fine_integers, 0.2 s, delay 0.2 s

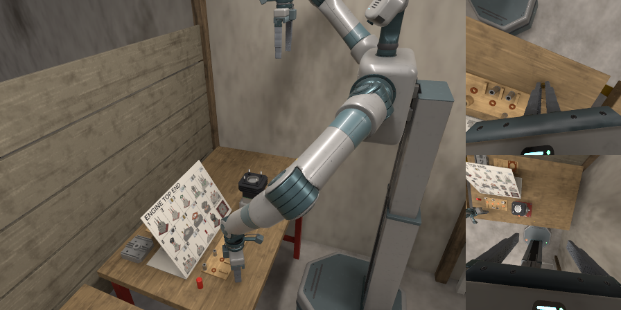R 438 -60 705, 0 0 -100, 0 -100 0, 128. L 412 551 25, 0 0 -100, -51 86 0, 11. Base. Camera 63 1199 977, 39 -77 -50, -90 -42 -6
43841,-6001,70479,31406,-3,-36,12800,41223,55116,2482,-8338,30280,-39,1086,0,0,0

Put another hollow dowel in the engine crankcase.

43810,-6010,70488,31418,-5,-16,12800,42197,48607,8584,-9894,29811,-56,0,-8,-11,-3
